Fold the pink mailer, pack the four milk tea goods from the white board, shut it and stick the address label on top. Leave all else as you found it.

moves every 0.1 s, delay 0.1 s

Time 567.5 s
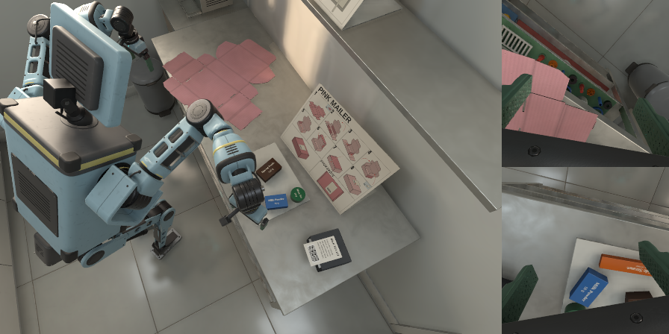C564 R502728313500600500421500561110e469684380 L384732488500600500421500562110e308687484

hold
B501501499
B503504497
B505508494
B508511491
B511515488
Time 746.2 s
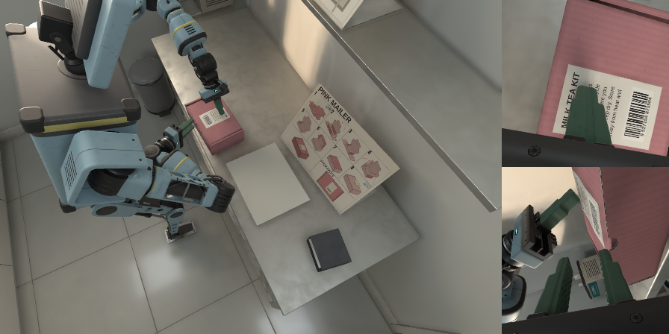C564 R446738414556515582486599492030e479717325 L472744430522591463414500449000e415655500

R513500488 L481501489
R512500489 L486509492
R508500493 L492511495
L497509498e503502497
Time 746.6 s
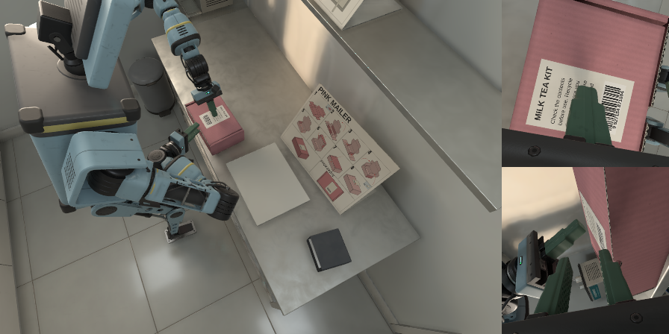C564 R451738409556515582486599492030e482714319 L465745425522591464414500449000e415656500

L499507500
L500505501500501500500
L500497500
L499489499
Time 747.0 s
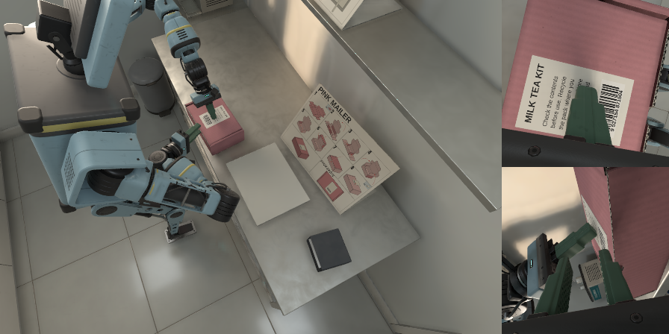C564 R452738409556515582486599492030e481713319 L465747425521590463414500450000e416656499

L491487494
L481493489
L481502489
L486509492
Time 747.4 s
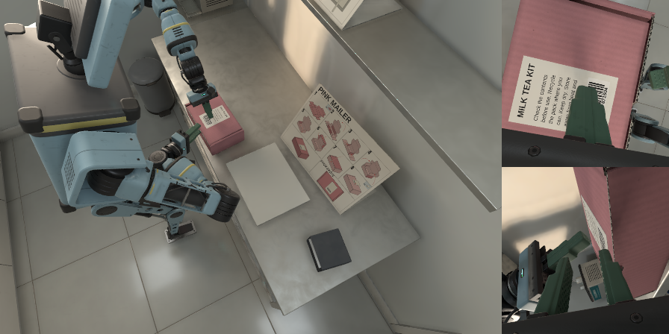C564 R452738409556515582486599492030e481713319 L460743422521591463414500450000e415654500

L492513495e504508498
L497513498
L499508500
hold
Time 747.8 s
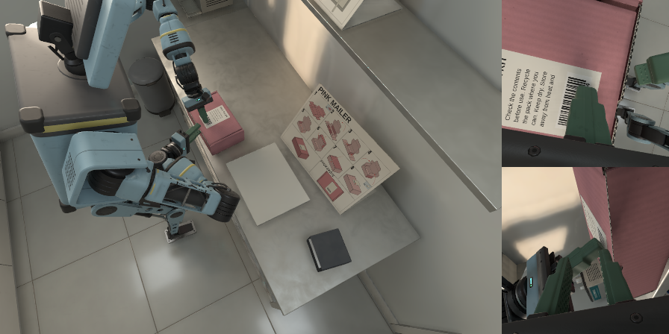C564 R452738409556515582486599492030e482714319 L457747420522590463414500450000e416657500

hold
hold
hold
R520497490e511482484 L500490501500500501540
R541495480e519466466 L499476503499500500540
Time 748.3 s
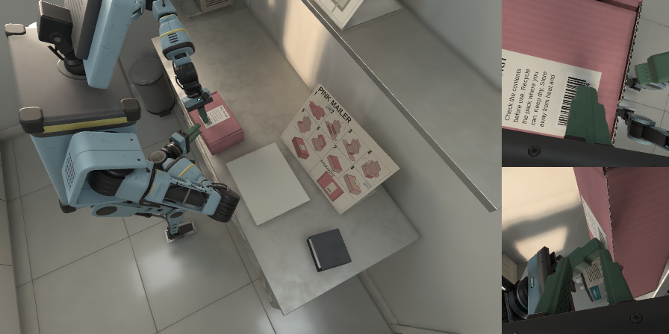C564 R455737407556515582486599491030e483711316 L456746421521591463414500450002e415656500

R548493475e517460457 L498468511495500496540
R546494473e510461455 L492472523490500494540
R543492470e504460452 L489476532486500492529e439504536
R540492468e497463452 L488481535485500491500e430519535
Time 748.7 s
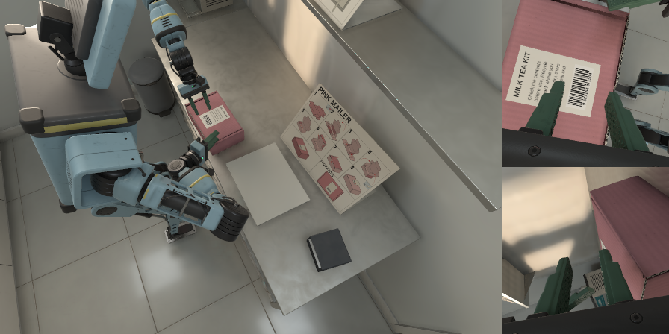C564 R475734395556515582487599491030e488693296 L454733429529583451414500449059e397652511

R538492465e488469448 L488483535485500491500e425531527
R534493465e479475448 L488483535484500491500e425537519
R521496477 L488483536484500491500e429535509
R508498491 L487483538484501491500e437526502
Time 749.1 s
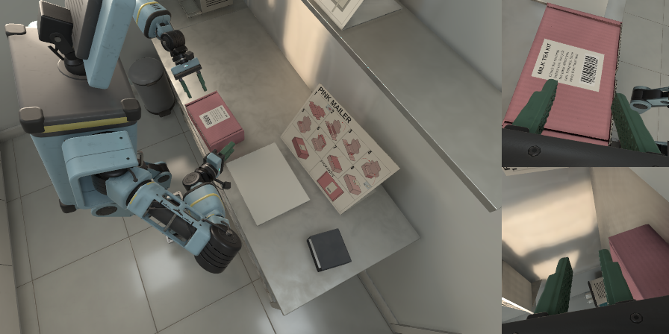C564 R489732382556515582486599491030e482682276 L449725445539564434414500449059e365666520

L487484538484501491500
L489483535485500491500
L493488522490500494500
L498496508
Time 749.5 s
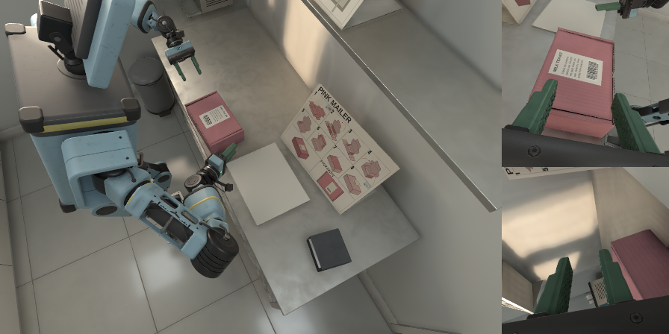C564 R489731382556515582487599491030e482682276 L444719459546545423414500449059e348670519

hold
L501500499
hold
hold
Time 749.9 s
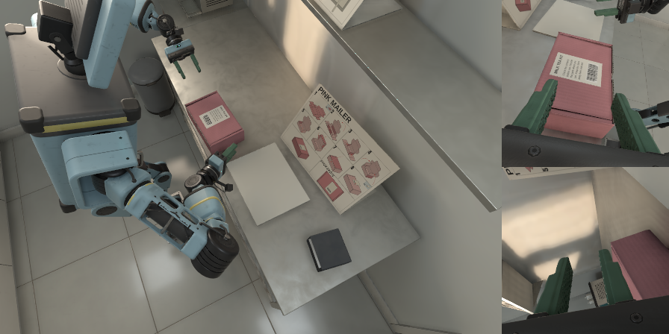C564 R489732382556515582487599491030e482682276 L444719459545544423414500449059e348670519

hold
hold
hold
hold
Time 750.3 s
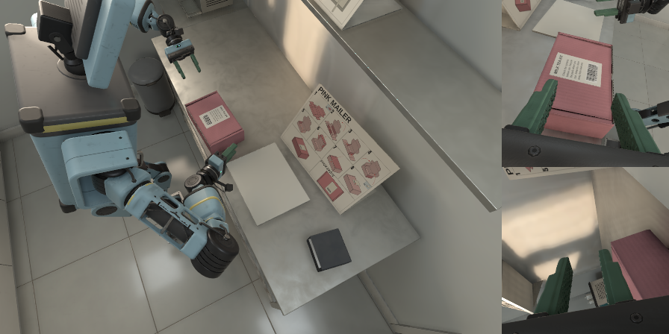C564 R489732382556515582487599491030e482682276 L444719459545544423414500449059e348670519

hold
hold
hold
hold
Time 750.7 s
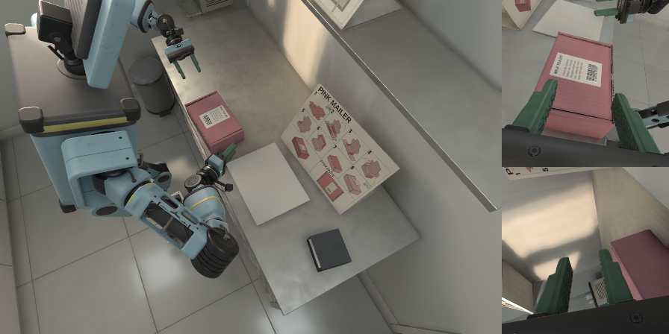C564 R489732382556515582487599491030e482682276 L444719459545544423414500449059e348670519

done
